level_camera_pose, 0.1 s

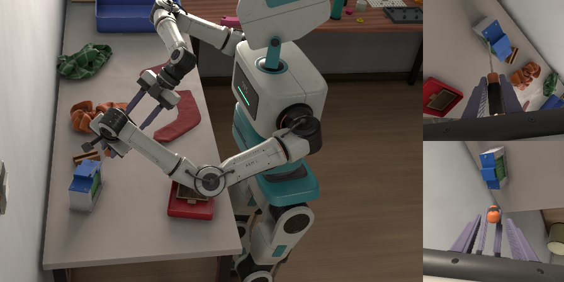R -171 1050 1315, -59 76 -28, 78 43 -47, 53. L -233 1124 1278, -15 84 52, -77 -43 47, 26. Base. Camera 1403, 5 64 77, 100 -7 0
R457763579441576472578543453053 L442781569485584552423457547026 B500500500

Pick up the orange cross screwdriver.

R456764578441576472578542453053 L442781569485584552423457547000
